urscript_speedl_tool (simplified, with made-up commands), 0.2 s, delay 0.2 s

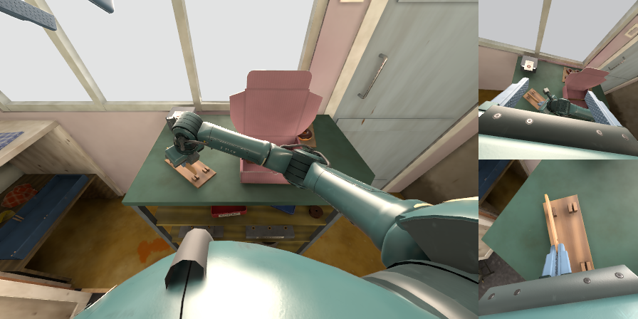R -194 412 388, -34 90 29, 64 0 77, 2. L -233 13 302, 28 53 80, 96 -18 -22, 110. Base. Head -13 46. Camera 476, 0 72 70, 100 0 0

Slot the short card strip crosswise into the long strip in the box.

right: speedl(in_tool([-0.089, 0.148, -0.103, -0.22, 0.03, 0.50]), a=5)
right: rq_move(255)
left: speedl(in_tool([0.000, 0.000, 0.000, 0.00, 0.00, 0.00]), a=5)
left: rq_move(0)
set_base([0.000, 0.000, 0.00])
set_head([0.00, 0.00])
